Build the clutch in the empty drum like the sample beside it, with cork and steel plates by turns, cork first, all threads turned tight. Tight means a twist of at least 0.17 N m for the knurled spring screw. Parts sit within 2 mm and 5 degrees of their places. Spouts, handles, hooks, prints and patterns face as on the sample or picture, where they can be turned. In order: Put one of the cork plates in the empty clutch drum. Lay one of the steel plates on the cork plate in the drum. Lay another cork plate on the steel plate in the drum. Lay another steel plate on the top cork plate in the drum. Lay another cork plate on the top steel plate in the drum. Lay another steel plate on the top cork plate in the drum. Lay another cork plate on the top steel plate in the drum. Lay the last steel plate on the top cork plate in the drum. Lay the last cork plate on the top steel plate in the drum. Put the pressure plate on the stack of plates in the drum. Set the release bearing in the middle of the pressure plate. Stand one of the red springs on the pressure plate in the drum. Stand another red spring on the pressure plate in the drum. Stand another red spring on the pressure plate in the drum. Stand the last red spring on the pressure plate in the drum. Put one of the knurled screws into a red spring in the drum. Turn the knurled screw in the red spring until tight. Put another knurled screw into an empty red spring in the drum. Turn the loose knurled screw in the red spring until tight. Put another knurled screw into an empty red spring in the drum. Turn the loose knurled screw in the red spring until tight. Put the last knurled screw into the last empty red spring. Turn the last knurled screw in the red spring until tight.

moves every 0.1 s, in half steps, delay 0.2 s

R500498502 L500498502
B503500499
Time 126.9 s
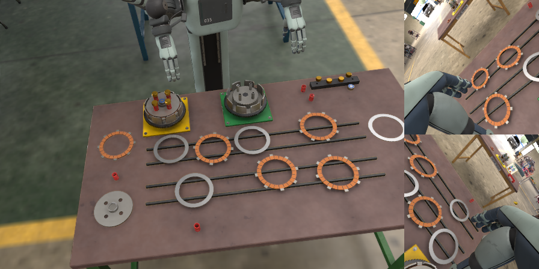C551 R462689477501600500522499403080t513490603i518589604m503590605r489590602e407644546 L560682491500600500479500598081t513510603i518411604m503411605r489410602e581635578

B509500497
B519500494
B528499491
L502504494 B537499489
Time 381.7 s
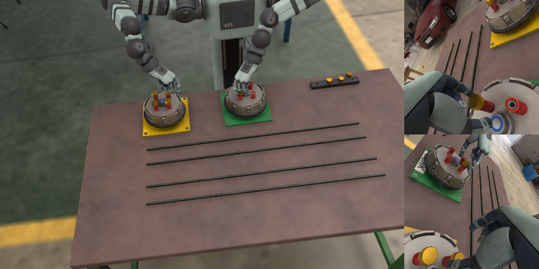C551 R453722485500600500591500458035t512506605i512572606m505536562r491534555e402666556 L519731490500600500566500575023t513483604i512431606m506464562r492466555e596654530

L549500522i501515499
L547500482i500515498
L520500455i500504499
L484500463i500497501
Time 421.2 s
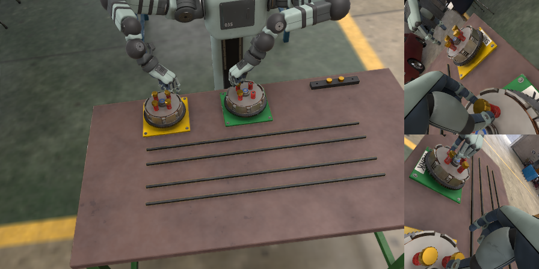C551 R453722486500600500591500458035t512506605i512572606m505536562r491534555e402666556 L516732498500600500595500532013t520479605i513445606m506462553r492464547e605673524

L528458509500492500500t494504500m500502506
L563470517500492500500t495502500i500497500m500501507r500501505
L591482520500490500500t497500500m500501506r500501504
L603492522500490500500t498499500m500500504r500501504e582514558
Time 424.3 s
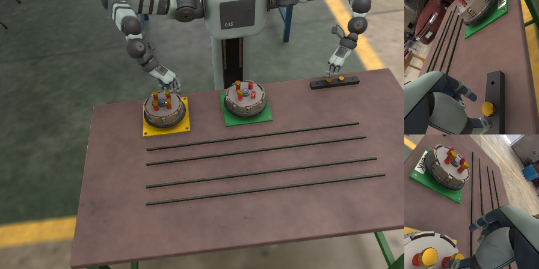C551 R453722486500600500591500458035t512506605i512572606m505536562r491534555e402666556 L614746519500600500568500573019t513483605i513438606m506464562r492466555e646697599

L496518496
L494536490
L494538492
L498530498
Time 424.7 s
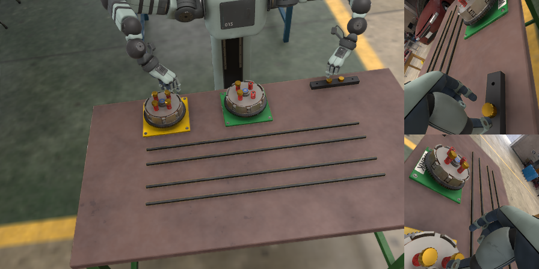C551 R453722486500600500591500458035t512506605i512572606m505536562r491534555e402666556 L614747519500600500568500573019t513483605i513438606m506464562r492466555e647697599

L500516500
L500506502
hold
hold
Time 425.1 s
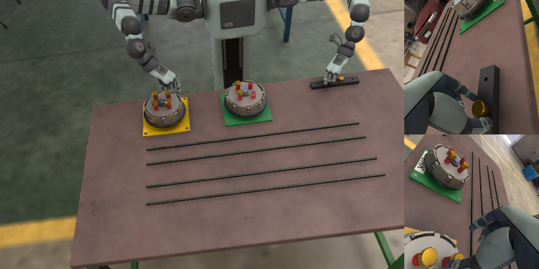C551 R453722486500600500591500458035t512506605i512572606m505536562r491534555e402666556 L613754517500600500568500573019t513483605i513438606m506464562r492466555e647697598

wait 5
Lt499496500i500504500
L500500502t499495500i500506500
Lt500495500i500506500
Lt500495500i500506500
Lt500495500i500507500
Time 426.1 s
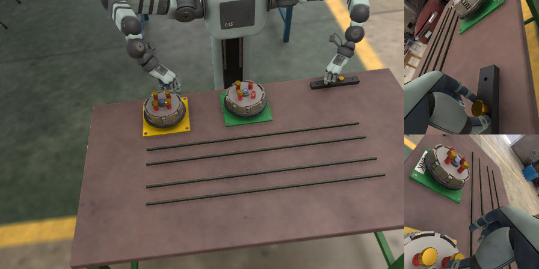C551 R453722486500600500591500458035t512506605i512572606m505536562r491534555e402666556 L613754517500600500568500573014t512479605i513442606m506464562r492466555e647697598

Lt500499499i500504499
Lt501493498i502508497r500500499
Lt501486496i502514495m500500498r500500498
Lt502481494i503517494m500500497r500500497
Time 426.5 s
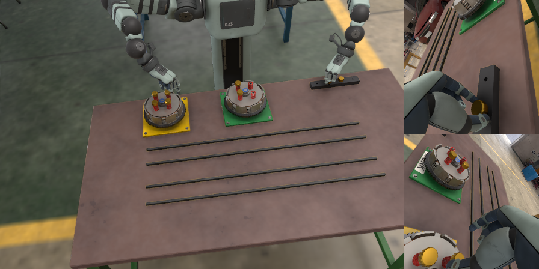C551 R453722486500600500591500458035t512506605i512572606m505536562r491534555e402666556 L613754517500600500568500573011t512478605i512445606m506464562r492466555e647697598

hold
Lm500500497r500500498
Lt501483495r500500498
Lm500500497r500500498
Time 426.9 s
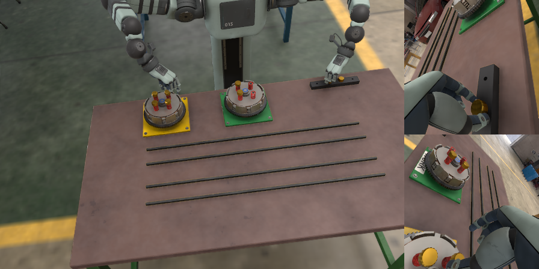C551 R453722486500600500591500458035t512506605i512572606m505536562r491534555e402666556 L613754517500600500568500573009t513476604i513446605m506464558r492466552e647697598

hold
Lt502483495m500500497r500500498
hold
L500498502
L500488502m500499499r500499498
L500472502
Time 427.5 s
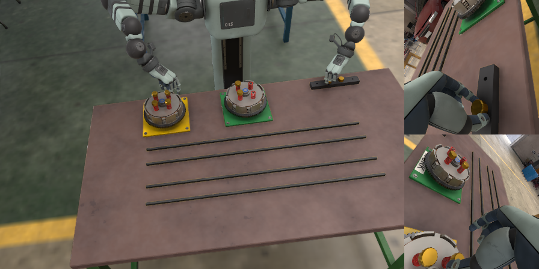C551 R453722486500600500591500458035t512506605i512572606m505536562r491534555e402666556 L613754517500600500568500573009t513476604i513446605m506464554r492466549e647697598

L492454500
L478438495
L460432488m500499499r500499500
L439434479
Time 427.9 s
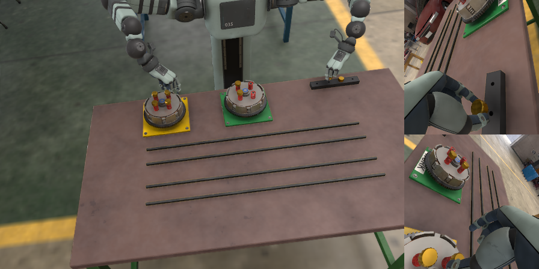C551 R453722486500600500591500458035t512506605i512572606m505536562r491534555e402666556 L612747517500600500568500573010t513476604i513446605m506463553r492465547e647697598

L423440475
L413448472
L409456470500498502500
L407462468
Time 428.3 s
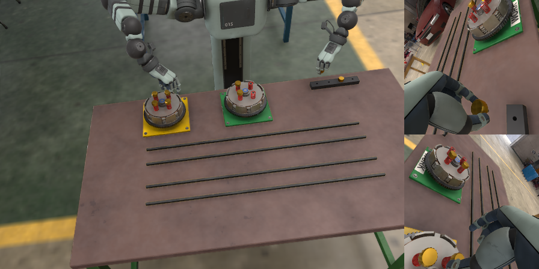C551 R453722486500600500591500458035t512506605i512572606m505536562r491534555e402666556 L599734512500600500568500573010t513476604i513446605m506462553r492465547e647692588

L405468470e478460411
L405472470
L405476468
L403478468498498500500
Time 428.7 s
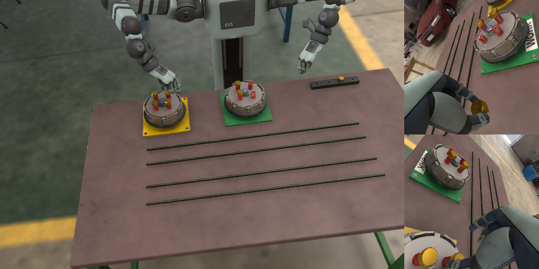C551 R453722486500600500591500458035t512506605i512572606m505536562r491534555e402666556 L578726505499600500567500574010t513476604i513446605m506462552r492465547e644682570

L403482468
L403484468
L403488468498500502500
L403492468e425480427
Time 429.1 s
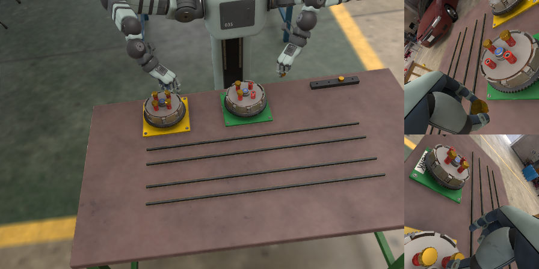C551 R453722486500600500591500458035t512506605i512572606m505536562r491534555e402666556 L554722497499600500567501574010t513476604i513446605m506462552r492465547e630670546

L411500470e427488435
L421508475e430492445
L443518484e448502460
L472530493
